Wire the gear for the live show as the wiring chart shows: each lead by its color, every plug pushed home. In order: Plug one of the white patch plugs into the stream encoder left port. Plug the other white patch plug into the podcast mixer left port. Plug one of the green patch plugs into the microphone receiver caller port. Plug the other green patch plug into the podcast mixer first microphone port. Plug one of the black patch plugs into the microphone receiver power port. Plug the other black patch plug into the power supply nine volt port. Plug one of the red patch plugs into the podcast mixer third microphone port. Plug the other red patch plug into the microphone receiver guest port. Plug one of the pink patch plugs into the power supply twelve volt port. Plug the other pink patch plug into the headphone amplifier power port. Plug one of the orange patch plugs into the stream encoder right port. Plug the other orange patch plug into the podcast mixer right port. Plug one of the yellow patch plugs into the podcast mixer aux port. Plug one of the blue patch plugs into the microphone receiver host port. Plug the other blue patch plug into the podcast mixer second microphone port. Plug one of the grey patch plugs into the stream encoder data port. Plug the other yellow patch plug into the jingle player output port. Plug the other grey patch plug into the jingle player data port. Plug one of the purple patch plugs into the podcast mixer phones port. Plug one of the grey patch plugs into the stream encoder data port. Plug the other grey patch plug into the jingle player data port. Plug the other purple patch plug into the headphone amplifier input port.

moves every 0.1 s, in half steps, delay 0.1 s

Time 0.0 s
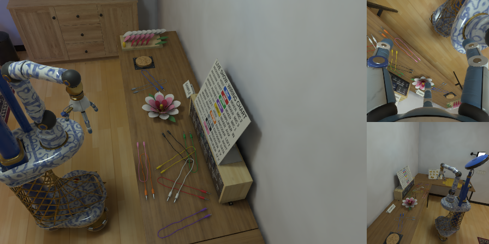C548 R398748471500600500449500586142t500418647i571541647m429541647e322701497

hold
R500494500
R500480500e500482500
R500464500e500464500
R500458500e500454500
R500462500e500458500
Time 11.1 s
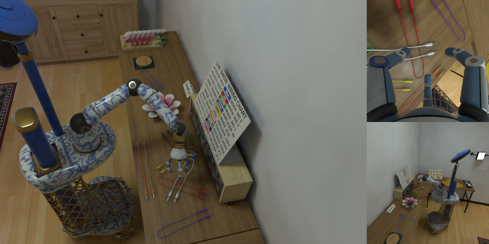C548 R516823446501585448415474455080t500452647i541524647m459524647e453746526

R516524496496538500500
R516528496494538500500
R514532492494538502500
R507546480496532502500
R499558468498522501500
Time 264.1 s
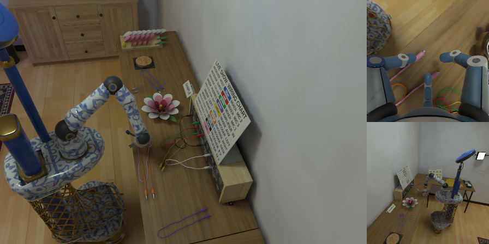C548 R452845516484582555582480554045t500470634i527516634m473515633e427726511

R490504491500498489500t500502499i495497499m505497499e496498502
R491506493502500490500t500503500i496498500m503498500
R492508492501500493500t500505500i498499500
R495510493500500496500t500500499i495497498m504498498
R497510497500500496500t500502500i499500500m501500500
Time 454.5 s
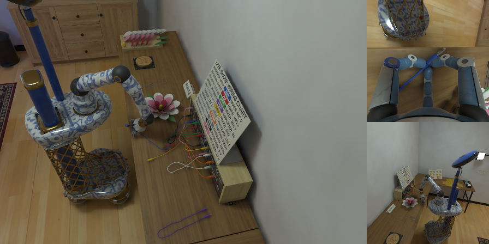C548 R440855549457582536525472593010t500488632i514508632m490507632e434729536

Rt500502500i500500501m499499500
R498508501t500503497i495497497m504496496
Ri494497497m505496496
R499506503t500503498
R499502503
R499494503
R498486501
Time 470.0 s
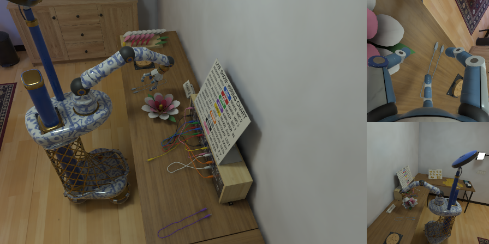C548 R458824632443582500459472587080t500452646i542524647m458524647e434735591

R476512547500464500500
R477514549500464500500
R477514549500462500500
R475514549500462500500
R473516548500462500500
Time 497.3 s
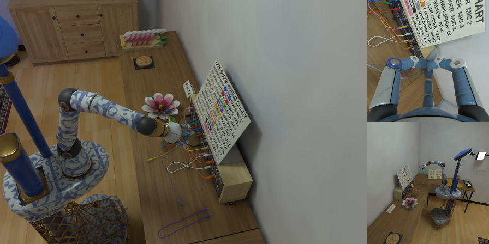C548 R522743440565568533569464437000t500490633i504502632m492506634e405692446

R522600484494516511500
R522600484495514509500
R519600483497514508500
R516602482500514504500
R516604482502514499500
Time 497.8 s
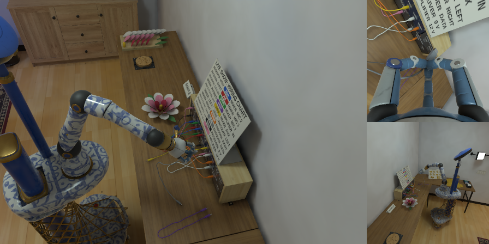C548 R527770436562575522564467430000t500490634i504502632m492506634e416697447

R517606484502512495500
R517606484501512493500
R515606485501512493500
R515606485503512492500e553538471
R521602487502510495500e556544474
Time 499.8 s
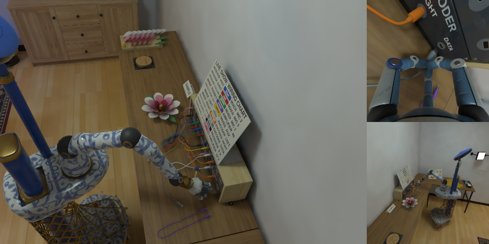C548 R554845432570570513549466420000t500490634i504502632m492506634e457741439

hold
hold
hold
R502498499
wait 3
R501498502499502498500
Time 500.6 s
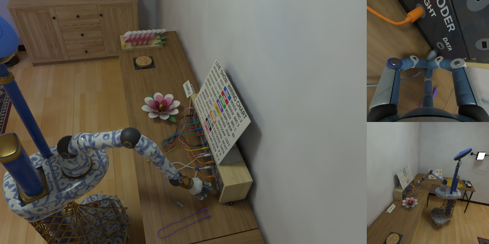C548 R555845432570570513549466420000t500490634i504502632m492506634e457741439

R504496505498502496500
R507496506498504496500
R509496505500504496500
R509496505498504494500
R509496507498502494500
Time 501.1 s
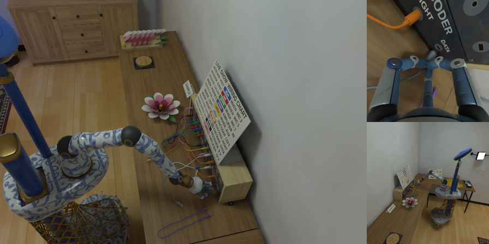C548 R556844433573568511546464419000t500490634i504502632m492506634e458741443

R509498505498502496500
R506502500
R504504498
R504504498
R504502498
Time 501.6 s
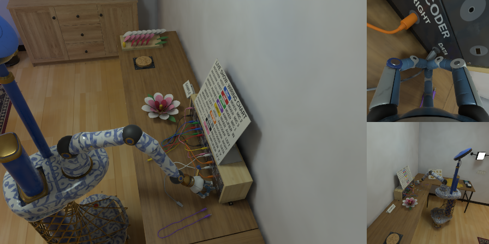C548 R558844434574566509544462419000t500490634i504502632m492506634e459743445

R503502497
R503502497
R504504498
R504504498
R506504498
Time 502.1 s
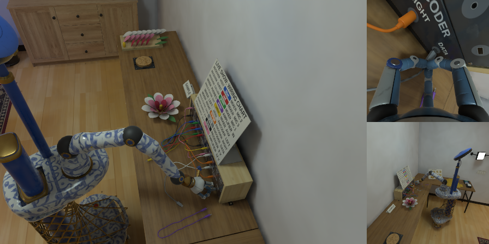C548 R559845433574566509544462419000t500490634i504502632m492506634e459744444

R506504498
R498498501t500510493i490495492m512491489
hold
hold
hold
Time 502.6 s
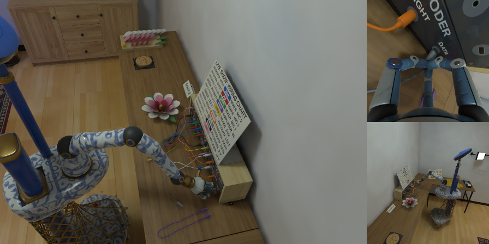C548 R559845433574566509544462419000t500490634i504502632m492506634e459744444

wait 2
R503500501t500509494i491495493m511492490
R505500502
R507500501503500501500
R507500501510500502500t500510493i490495492m513491489
R509498501514500503500t500511492i489494491m514491488
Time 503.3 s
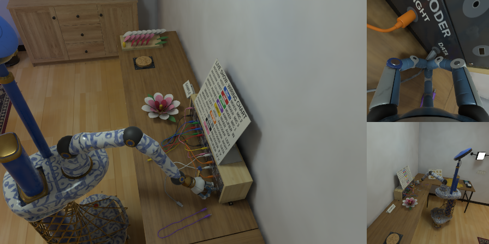C548 R559845433574567510544464418000t500490634i504502632m492506634e459744441

R509498501516500502500t500512491i487493489m515490486
R510498502
R510500504493498499500
R510500509481498495500
R511502511475500493500
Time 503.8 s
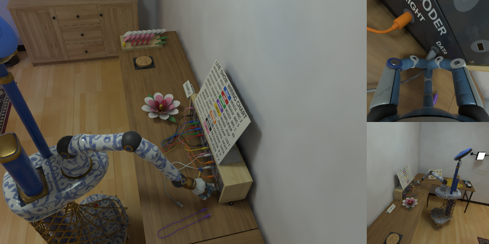C548 R560845433573567513545467417000t500490633i504502632m492506634e459745441

R510502509475500493500
R509500507480500493500
R511498506
R512498504507500501500e500500470
R513498501521500504500e498498427
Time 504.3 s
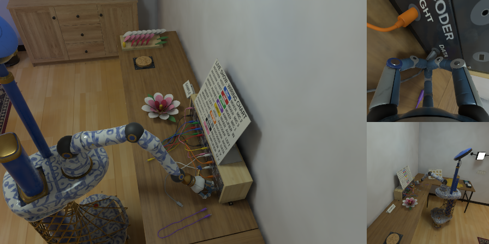C548 R560846433575566504544455422000t500490633i504502631m492506634e460746449

R513496499528500505500e496502413
R514496503521500504500e495506432
R515496505504498500500i488493490e498504475
R515498509494498496500
R513500510490500496500
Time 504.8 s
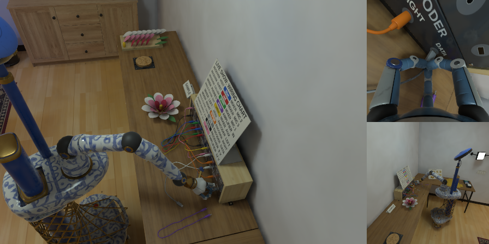C548 R561845433574567511544465418000t500490633i504502631m492506634e459745438

R512498508492500497500
R513500505
R515500505502500499500
hold
hold
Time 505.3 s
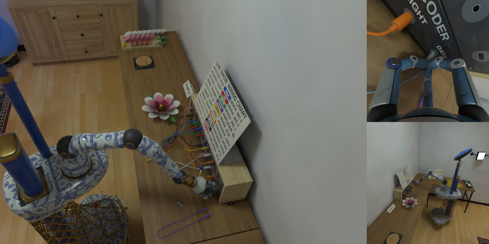C548 R561845433574567509544462419000t500490633i504502631m491505634e459746441

R508498503t500512492m516491487
R501498502t500505498i496498499m508495495
R500500500t500484510i517510511m488507508
R497500499502500499500t500465513i534520515m470517512
R485492495i536521513m467519512
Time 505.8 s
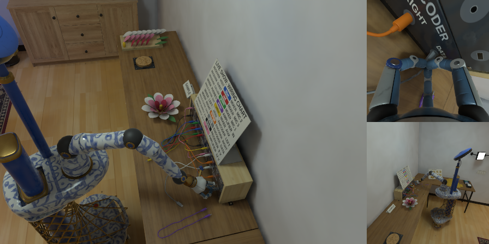C548 R561845433575566509544462419013t500483638i511506638m487507638e459745441

R468480492501500502500t500477504m477513505
R452456490499500507500t500492500
R444436486500498515500e455418460
R447436488499498518500t500498500e448422437
R453440487499500518500e450436438
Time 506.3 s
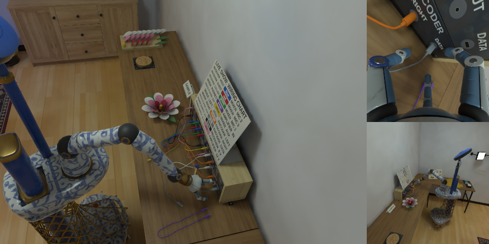C548 R551835431570571509546465419078t500453646i541524647m459524646e451730436

R460444493498498516500e459444480
R455438495498492516500
R441432499498484520500
R444442506497476519500
R459464515498468512500
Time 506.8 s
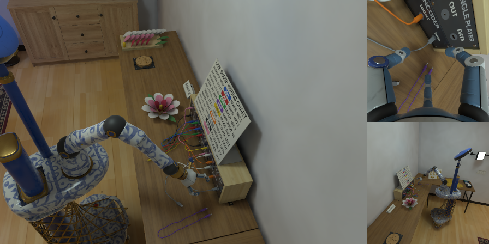C548 R538819430559580513557470424080t500452647i542524647m458524646e441715440

R473484522500464504500
R479492526499462503500
R479494528498460501500
R480494526500460500500
R480496526501462502500
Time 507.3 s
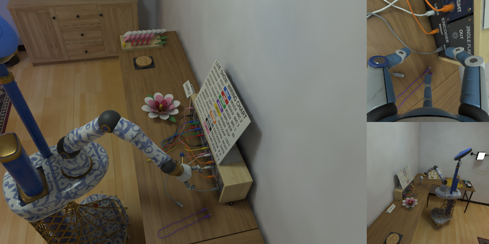C548 R531815437549582529580471447080t500452647i542524647m458524646e439713437

R481496527501462502500
R481496527500460500500
R480496526500460500500
R481496527500460500500
R479496528500462500500
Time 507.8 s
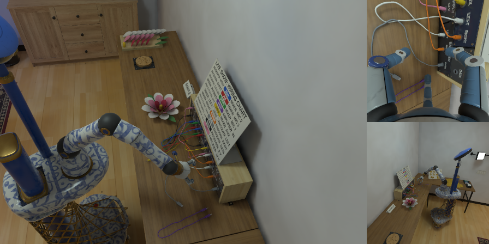C548 R526814444536582544593471478080t500452647i542524647m458524646e440715435

R479498526500462500500
R480498526500462500500
R481498527501462502500
R481498527501460502500
R479500528500460500500
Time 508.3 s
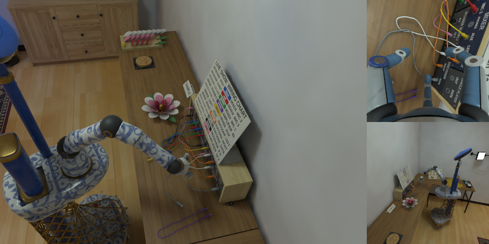C548 R520814451519582554595471511080t500452647i542524647m458524646e442718434

R480500526500462500500
R479500526500462500500
R480502526500462500500
R481502527500462500500
R481502527500462500500
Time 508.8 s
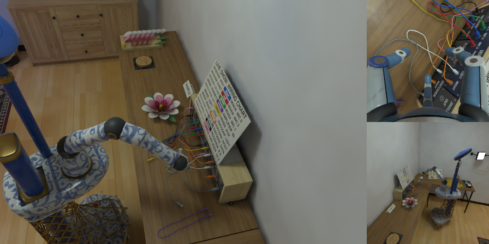C548 R514814459500582557585471543080t500452647i542524647m458524646e445721435

R479502526500462500500
R480504526500462500500
R480504526500462500500
R480506526500462500500
R479506526500460500500
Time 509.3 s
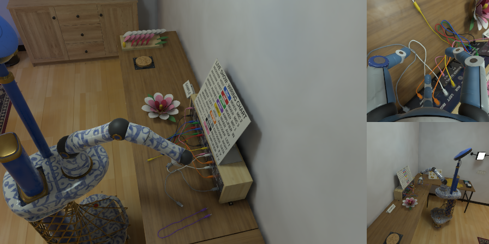C548 R509815465481582553565470570080t500452647i542524647m458524646e449725438

R479506526499462503500
R482506525498462501500
R480506526500462500500
R480508526500462500500
R480508526500462500500
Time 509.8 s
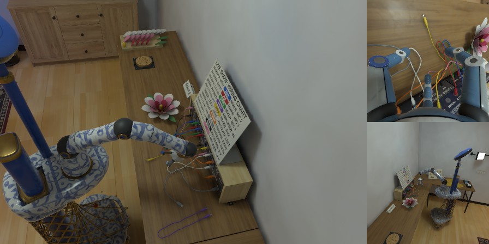C548 R503816472463582543537471588080t500452647i542524647m458524646e452730444

R480510524500462500500
R480510524500462500500
R480510524498462501500
R480510526498462501500
R482510525500462500500
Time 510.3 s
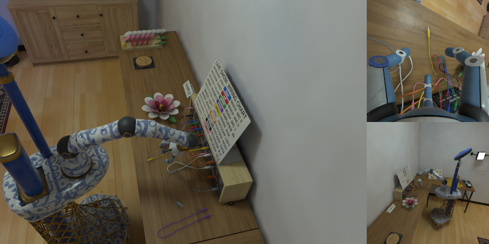C548 R497819478451583527504471596080t500452647i542524647m458524646e455734451

R481512523500462500500
R481512523499462498500
R480512526499462498500
R480512526500462500500
R482512525498462501500
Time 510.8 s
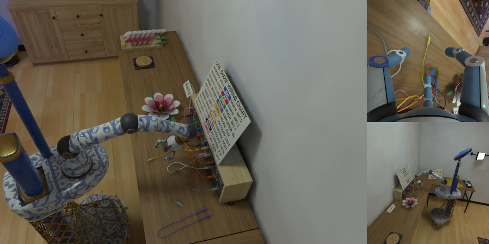C548 R492822484445583509471471591080t500452647i542524647m458524646e455736459

R484514524498462501500
R484514524500462500500
R487514525499462498500
R488514529499462498500
R491516530500462500500
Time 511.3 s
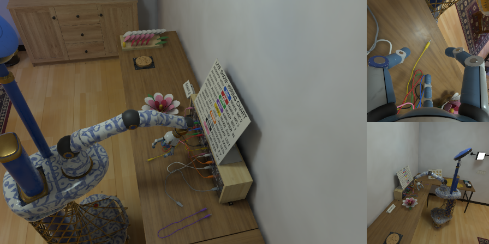C548 R488826489445583489441472576080t500452647i542524647m458524646e455739468

R492518527500462500500
R484532518499468498500e493508535
R473550507499474498500e491502525
R470554495500484500500e496502512
R475542491
